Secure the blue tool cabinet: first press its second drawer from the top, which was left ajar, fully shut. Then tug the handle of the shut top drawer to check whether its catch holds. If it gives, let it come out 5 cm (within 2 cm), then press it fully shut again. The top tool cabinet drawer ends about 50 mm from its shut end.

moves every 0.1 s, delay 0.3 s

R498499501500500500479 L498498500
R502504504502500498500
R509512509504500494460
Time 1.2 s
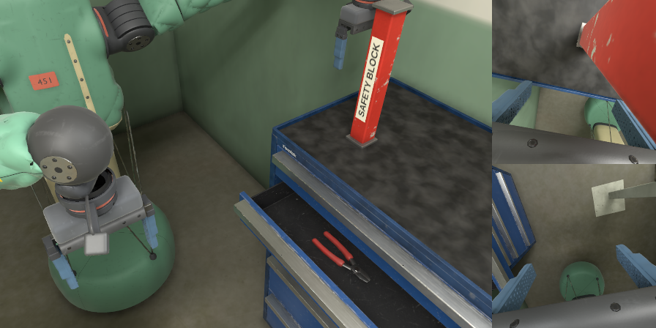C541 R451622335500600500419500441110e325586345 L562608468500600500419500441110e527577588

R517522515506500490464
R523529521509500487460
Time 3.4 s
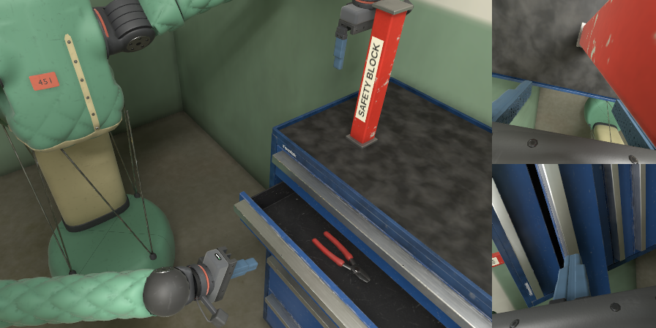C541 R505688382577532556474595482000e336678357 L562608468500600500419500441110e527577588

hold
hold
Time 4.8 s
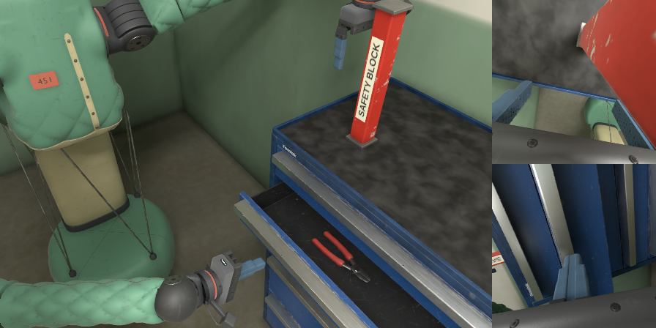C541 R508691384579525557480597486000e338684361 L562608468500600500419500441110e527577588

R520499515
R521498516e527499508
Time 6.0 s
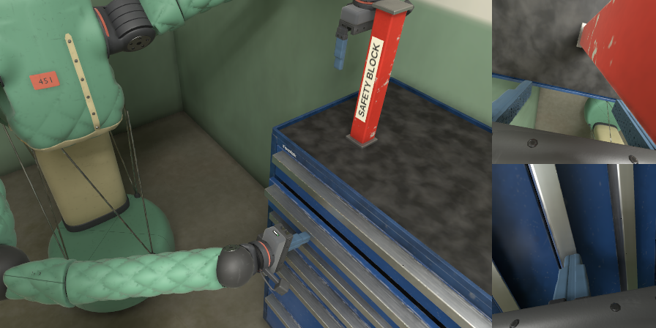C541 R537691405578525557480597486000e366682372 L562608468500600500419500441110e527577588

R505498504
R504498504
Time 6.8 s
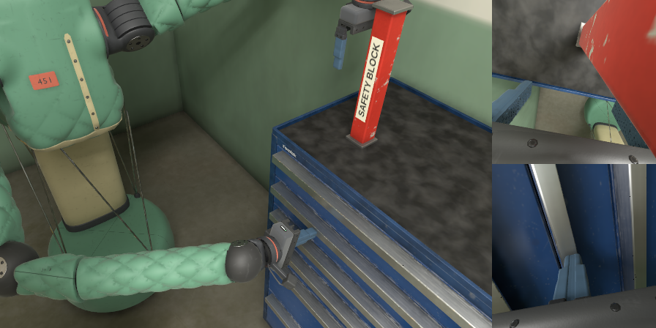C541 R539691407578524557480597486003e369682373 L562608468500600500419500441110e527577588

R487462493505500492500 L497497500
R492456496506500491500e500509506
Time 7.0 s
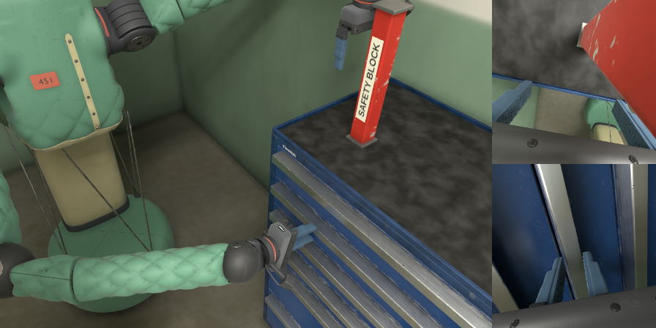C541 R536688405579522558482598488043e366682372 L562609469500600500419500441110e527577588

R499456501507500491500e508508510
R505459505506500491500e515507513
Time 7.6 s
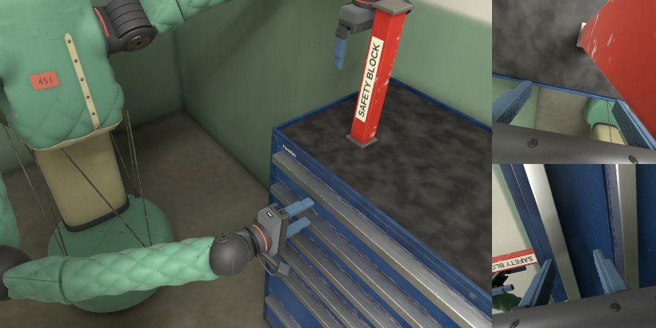C541 R536664405581501559499600499052e366686374 L562609469500600500419500441110e527577588

R514498512
R512498510
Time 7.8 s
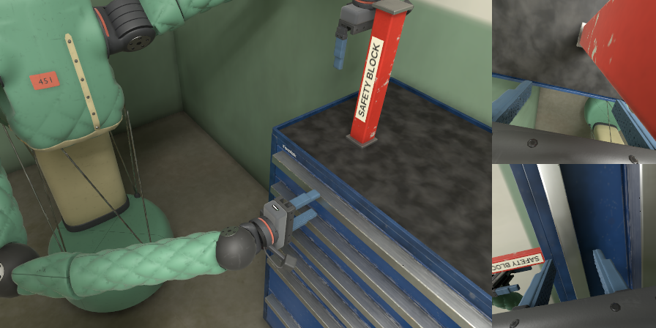C541 R539663407581500559500600500052e370686376 L562608468500600500419500441110e527577588

R506498506
L498498500
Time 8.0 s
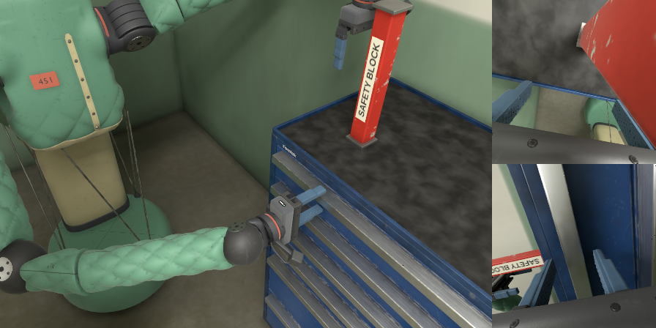C541 R543663410581500559500600500052e373685378 L562608468500600500419500441110e527577588

hold
R499498500500500500460
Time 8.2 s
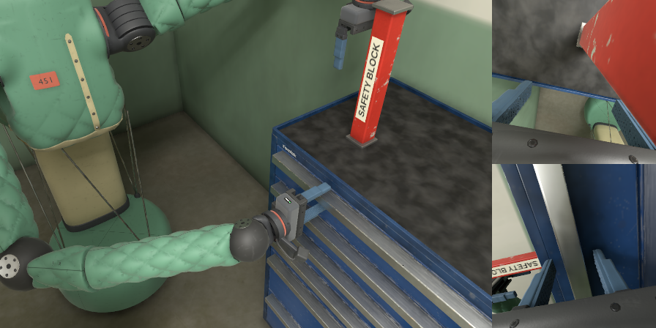C541 R544663411581500559500600500052e375685379 L562608468500600500419500441110e527577588

R499498500500500500460
R499498501500500500460
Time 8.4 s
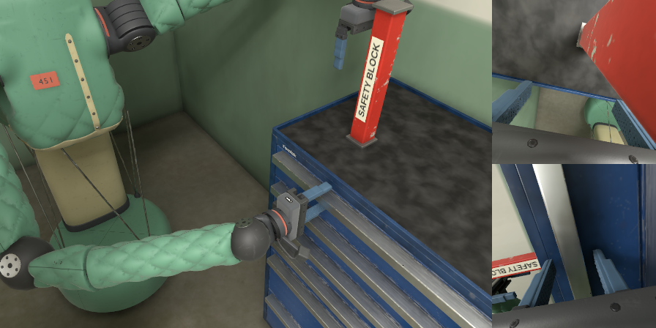C541 R544663411581500559500600500052e375685379 L562608468500600500419500441110e527577588

R498498501500501499460
R498496501500500499477
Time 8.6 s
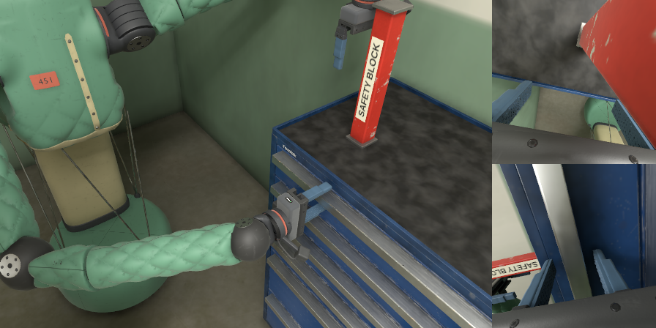C541 R544663411581500559500600500042e375685379 L562608468500600500419500441110e527577588

hold
R498496501500500500500
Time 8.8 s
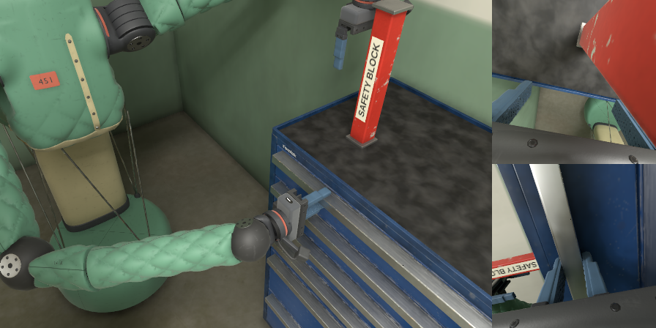C541 R544663411581500559500600500024e375685380 L562609468500600500419500441110e527577588

hold
hold
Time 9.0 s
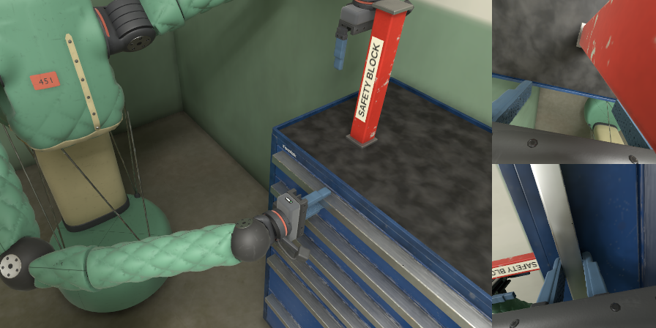C541 R544663411581500559500600500024e375685380 L562608468500600500419500441110e527577588

hold
hold
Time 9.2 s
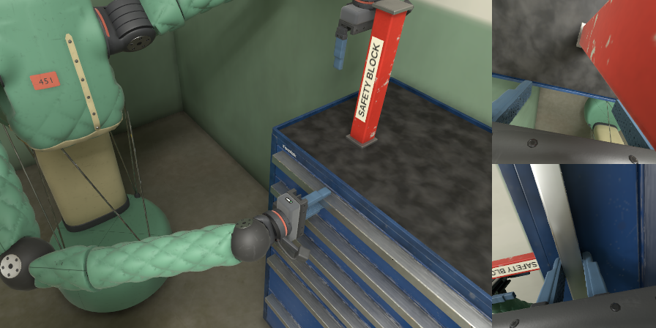C541 R544663411581500559500600500024e375685380 L562608468500600500419500441110e527577588

R493496497
R489496494e497499497
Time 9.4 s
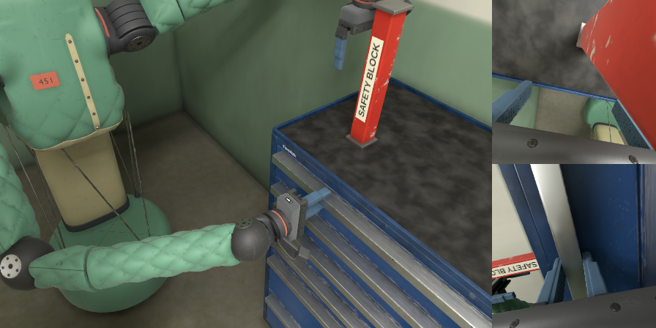C541 R544663411581500559500600500024e375685380 L562608468500600500419500441110e527577588

R489496494
hold
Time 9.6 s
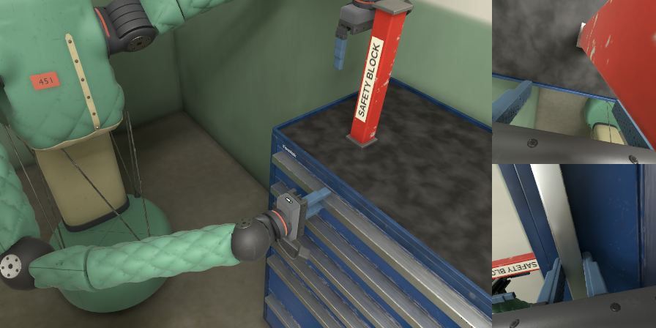C541 R544663410581500559500600500024e374686379 L562609468500600500419500441110e527577588

hold
L498498501
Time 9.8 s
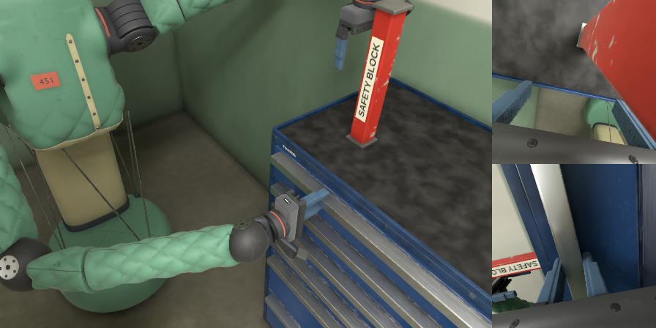C541 R543663410581500559500600500024e373685378 L562609469500600500419500441110e527577588

hold
L498498501
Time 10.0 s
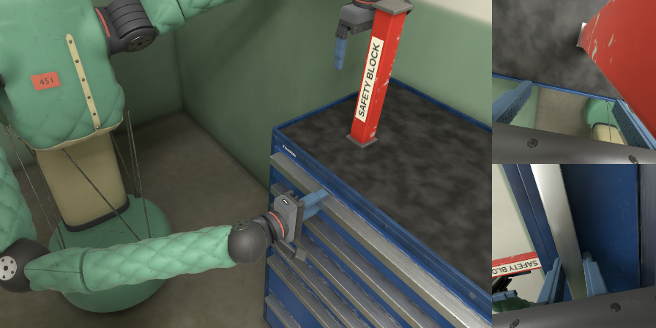C541 R542663409581500559500600500024e373685378 L562608468500600500419500441110e527577588

R495496498
R490496495 L498498500
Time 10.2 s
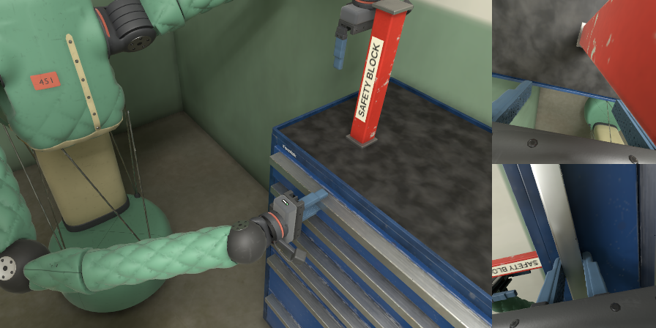C541 R542663409581500559500600500024e372685378 L562608468500600500419500441110e527577588

R484496491
R481496488
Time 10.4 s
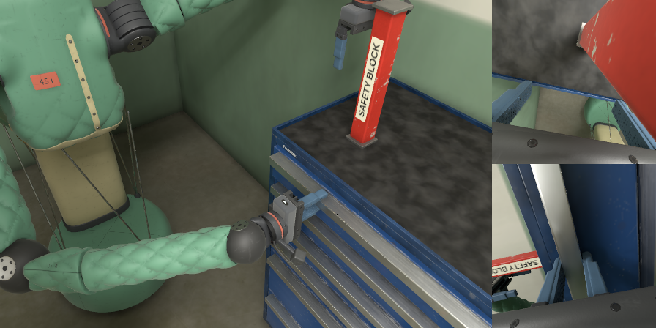C541 R542663409581500559500600500024e372685378 L562608468500600500419500441110e527577588

R481496488
R484496490
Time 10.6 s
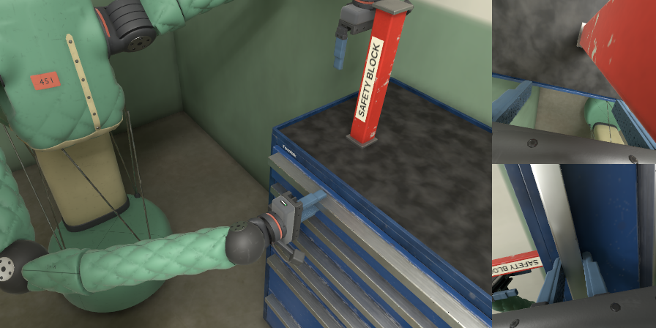C541 R539663407581500559500600500024e370686377 L562609468500600500419500441110e527577588

R487496493500500500514
R492496496
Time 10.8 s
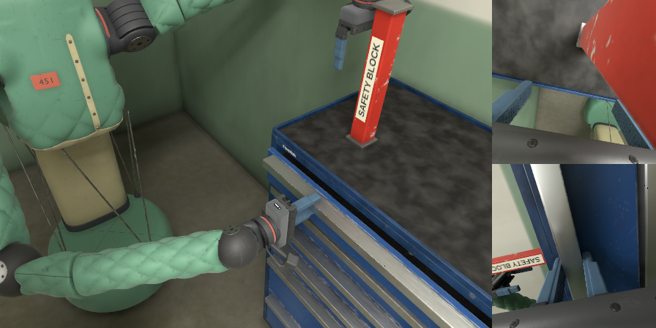C541 R536663405581500559500600500024e367687375 L562608468500600500419500441110e527577588

hold
hold
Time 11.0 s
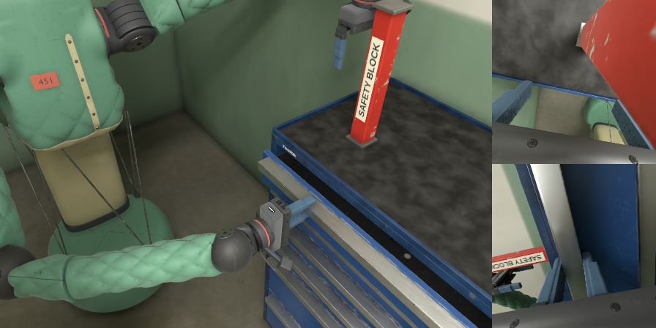C541 R534663403581500559500600500024e365687374 L562608468500600500419500441110e527577588

hold
hold
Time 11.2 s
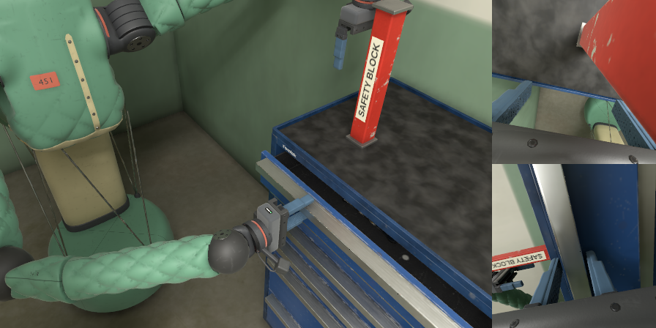C541 R533662403581500559500600500038e364687374 L562608469500600500419500441110e527577588

hold
hold
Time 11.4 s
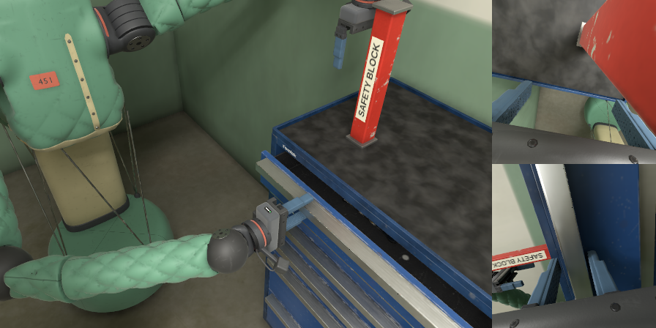C541 R533662403581500559500600500038e364687374 L562608468500600500419500441110e527577588

R498498500
L498497500
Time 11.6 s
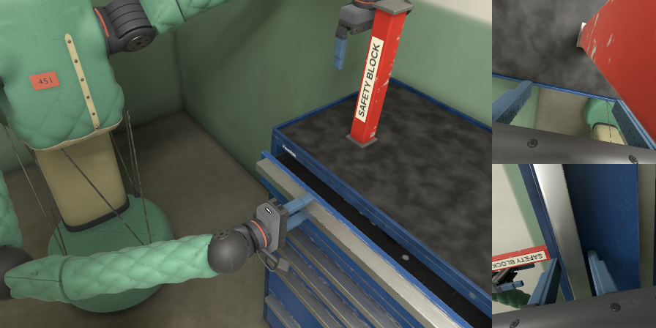C541 R534663403581500559500600500038e365687374 L562609468500600500419500441110e527577588

hold
hold
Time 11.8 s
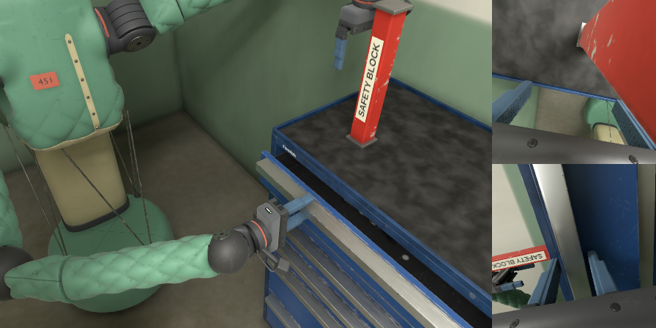C541 R533663403581500559500600500038e364687374 L562609468500600500419500441110e527577588

R498498500
hold
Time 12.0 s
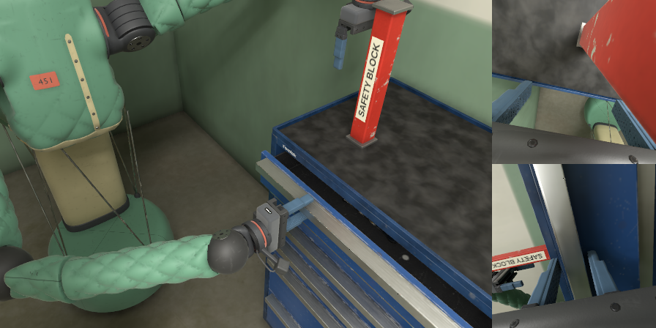C541 R533663403581500559500600500038e364687374 L562608468500600500419500441110e527577588

hold
hold
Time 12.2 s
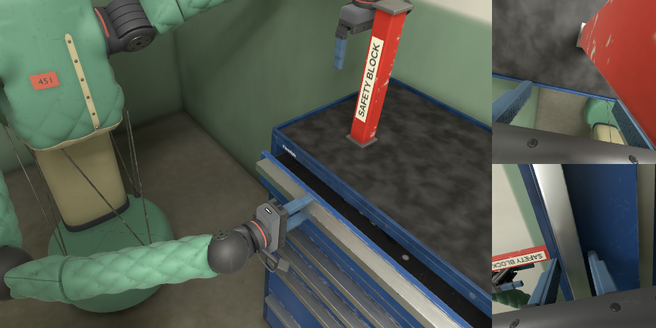C541 R533663403581500559500600500038e364687374 L562608468500600500419500441110e527577588

R505498505500500499500
R511498509501500498500e518502512
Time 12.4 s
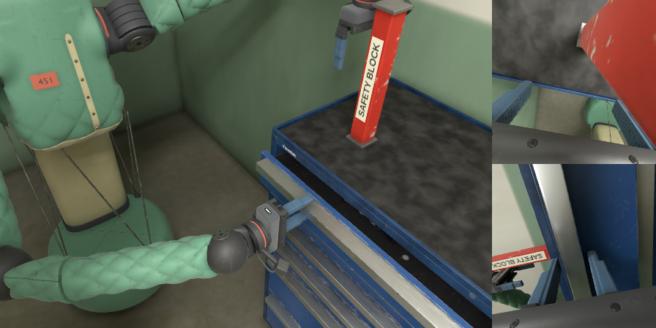C541 R533663403581500559500600500038e364687374 L562608468500600500419500441110e527577588

R517498514502500498500
R518497513502500498500
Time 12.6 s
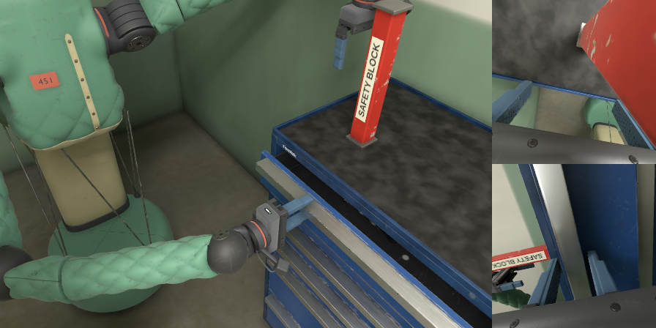C541 R535663404581499559501600500038e365687375 L562608468500600500419500441110e527577588

R519497515501500498500
R517497513
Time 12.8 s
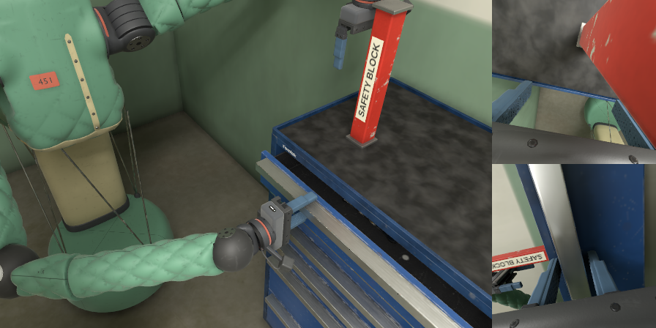C541 R538663406581497559502600502038e368687377 L562608468500600500419500441110e527577588

R513497510
R510497508
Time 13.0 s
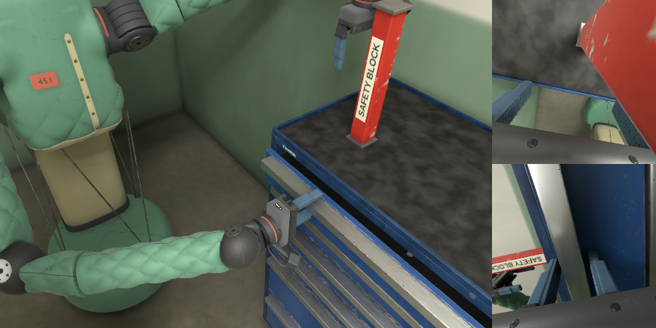C541 R542663409581496559503600502038e372688380 L562608468500600500419500441110e527577588

R507498506
R504498505
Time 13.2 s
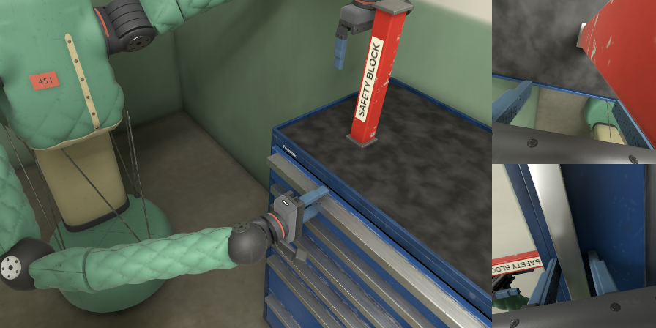C541 R544663411581496559503600502038e375688382 L562608468500600500419500441110e527577588

R502498503
hold
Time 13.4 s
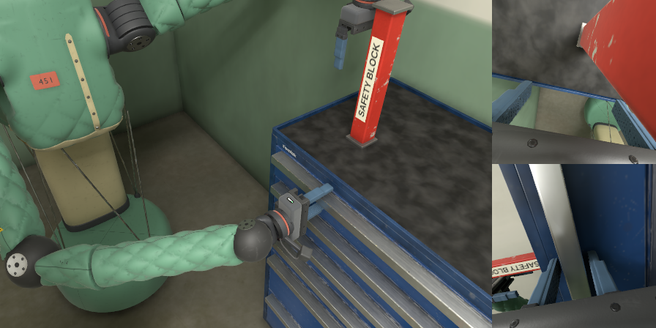C541 R546663412581496559503600502037e377688383 L562608468500600500419500441110e527577588

hold
hold
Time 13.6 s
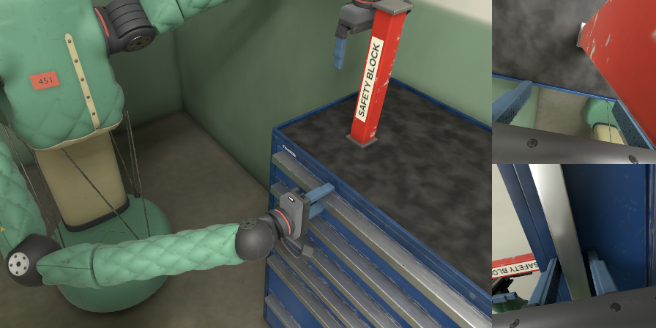C541 R546663412581496559503600502038e377688383 L561608468500600500419500441110e527577588

R489498494501500499531e496503500
R476498484501500499540e483506493
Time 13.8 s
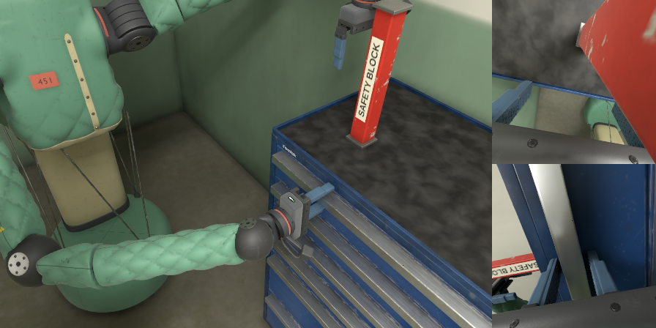C541 R546663412581496559503600502037e377687383 L562608468500600500419500441110e527577588

R463498474500501499540e472509487
R457497471500500499540e467509485
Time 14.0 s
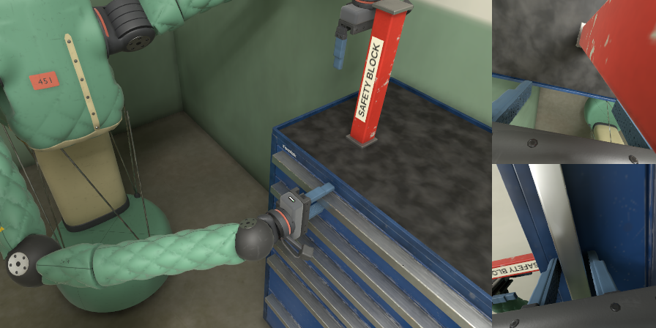C541 R545663412581496559503600502038e376687382 L562608468500600500419500441110e527577588

R456498471500500499538
R457498471 L498498501
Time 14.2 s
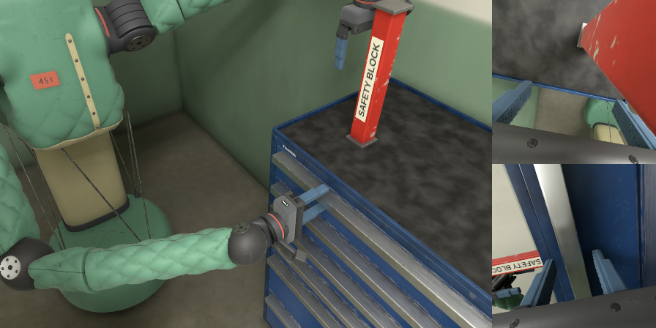C541 R539663407581496558503600503072e369689378 L562609469500600500419500441110e527577588

R465498477
R474498483500499500500
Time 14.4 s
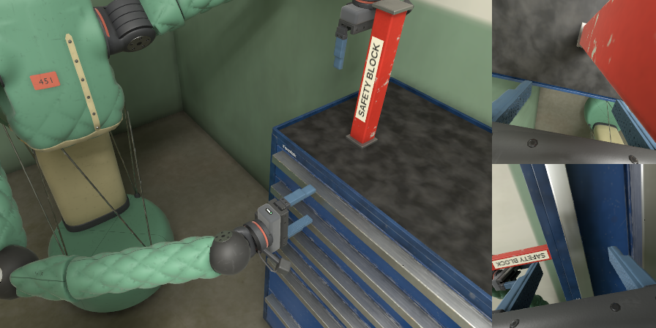C541 R528663399581495558504600503110e361690374 L562608468500600500419500441110e527577588

R486499492
hold
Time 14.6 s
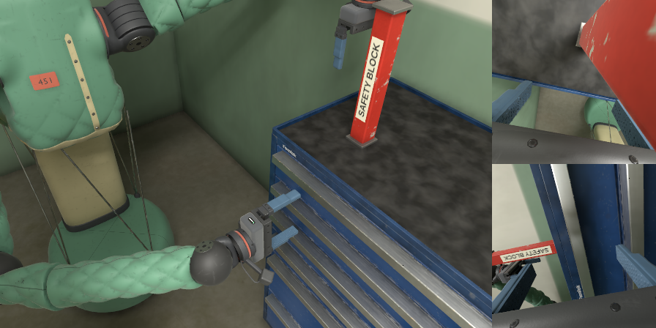C541 R522662395581495558504600502110e354692372 L562608468500600500419500441110e527578588

R498498500
hold
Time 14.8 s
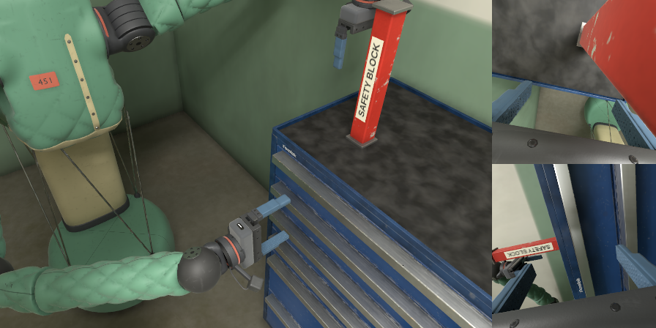C541 R519662393581496559504600502110e351692371 L562608469500600500419500441110e527578588

L498498500
hold
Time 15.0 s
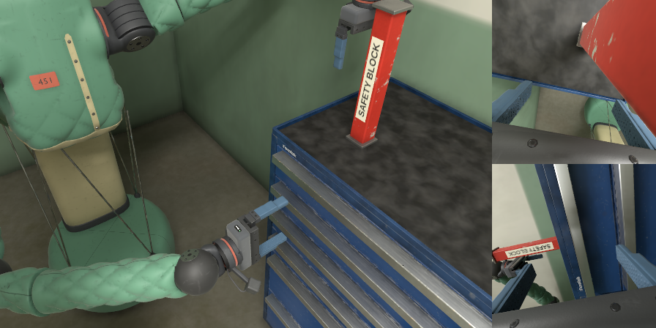C541 R519663392581495559504600503110e351692371 L562608468500600500419500441110e527578588

R499498500
Re504497500
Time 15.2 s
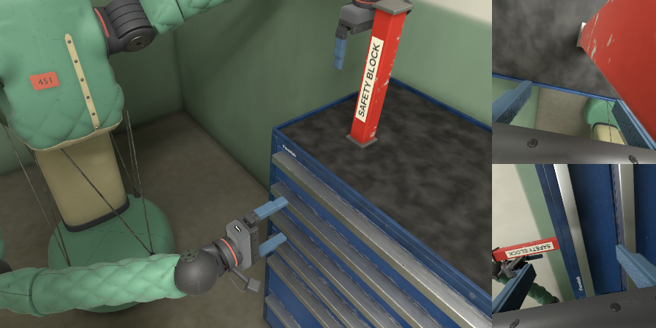C541 R519662392581495559504600503110e351692371 L562608468500600500419500441110e527578588

hold
L498498500
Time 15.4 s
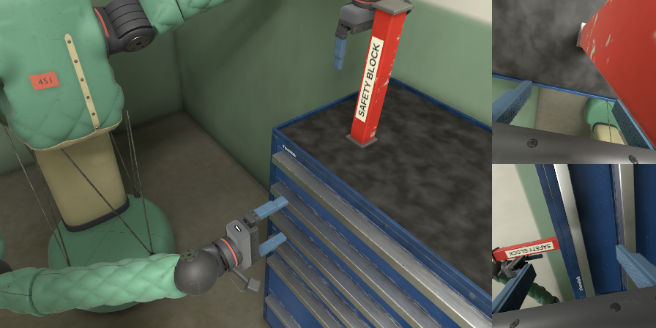C541 R519662392581495559504600503110e351692371 L562608468500600500419500441110e527578588

hold
hold
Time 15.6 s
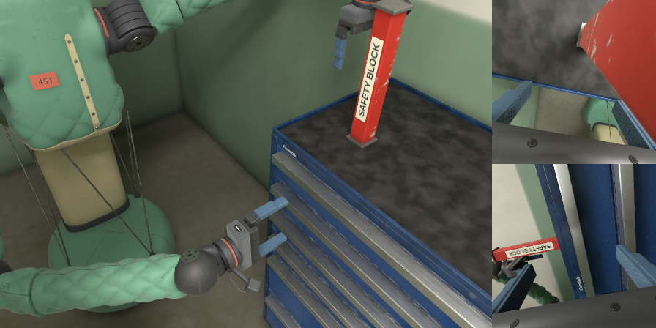C541 R519662392581495559504600503110e351691370 L562608468500600500419500441110e527578588

hold
hold
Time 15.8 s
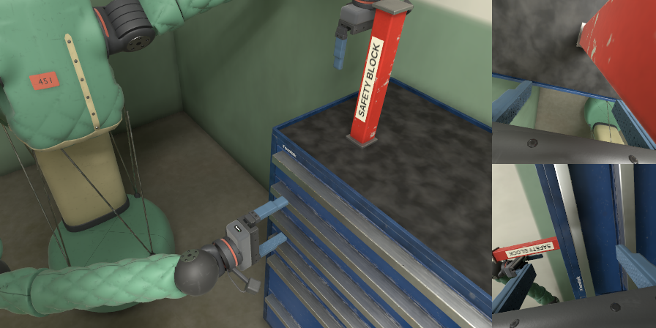C541 R519662392581495559504600503110e351691370 L562608468500600500419500441110e527578588

hold
hold
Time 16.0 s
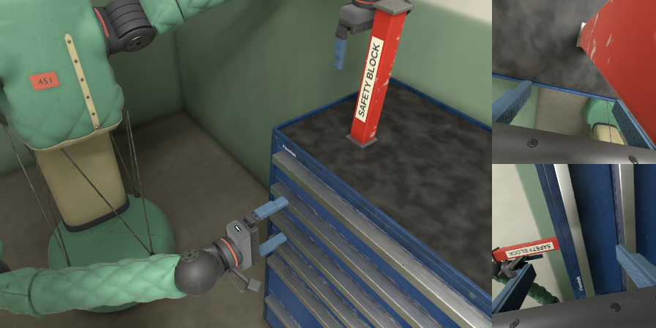C541 R519662392581495559504600503110e351691371 L562608468500600500419500441110e527578588

hold
hold
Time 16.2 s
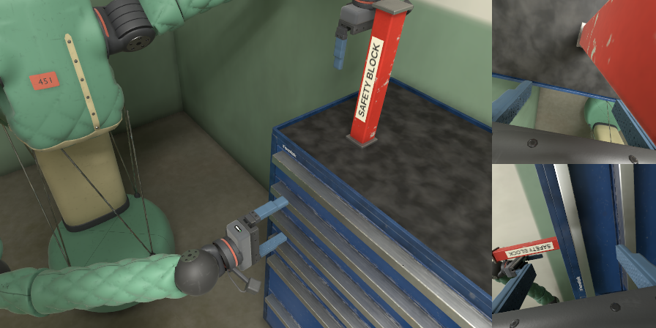C541 R519662392581495559504600503110e351691371 L562608468500600500419500441110e527578588

done
